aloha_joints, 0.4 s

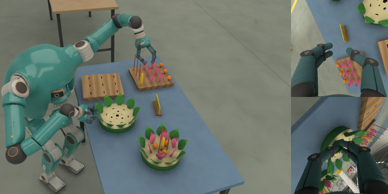R joints 71 55 -38 136 78 -64 -29, 371 19 855, 3 75 -66, -42 61 67, 2, tips 0 -10 145, 12 8 145, -12 10 146. L joints 130 117 -68 118 -76 87 -125, 457 397 1064, 49 -3 -87, -82 -36 -44, 34, tips 0 26 145, 12 -25 147, -12 -25 147. Torso joints 351. Base. Camera 1225 -843 2024, -40 65 -65, 81 58 8
[2.264, 2.050, -1.186, 2.062, -1.323, 1.512, -2.189, 0.27, 0.000, 0.026, 0.145, 0.012, -0.025, 0.147, -0.012, -0.025, 0.147, 1.247, 0.955, -0.656, 2.370, 1.368, -1.111, -0.503, 0.02, 0.000, -0.010, 0.145, 0.012, 0.008, 0.145, -0.012, 0.010, 0.146, 0.351, 0.000, 0.000, 0.000]

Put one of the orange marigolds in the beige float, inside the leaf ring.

[2.261, 2.047, -1.187, 2.053, -1.319, 1.520, -2.182, 0.27, 0.000, 0.026, 0.145, 0.012, -0.025, 0.147, -0.012, -0.025, 0.147, 1.248, 0.966, -0.645, 2.380, 1.381, -1.113, -0.499, 0.14, 0.000, -0.017, 0.146, 0.012, 0.015, 0.146, -0.012, 0.017, 0.147, 0.351, 0.000, 0.000, 0.000]
